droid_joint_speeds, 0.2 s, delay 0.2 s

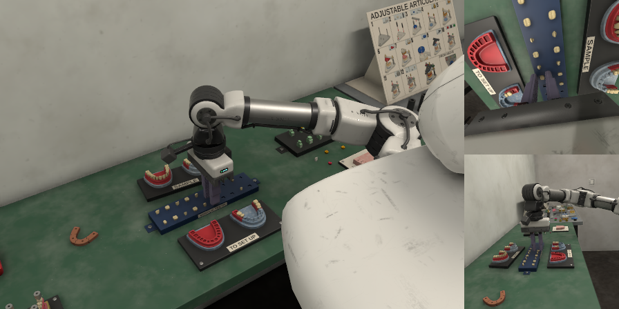R joints 39 98 -79 109 -79 98 -31, 682 127 36, 0 0 -100, 98 21 0, 16. Torso joints 459. Base. Camera -19 338 689, 75 -28 -60, -36 -93 -1

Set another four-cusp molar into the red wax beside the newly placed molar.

[0.00, -0.01, -0.01, 0.00, -0.01, -0.01, -0.01, 0.85, 0.000, 0.000, 0.000, 0.00]
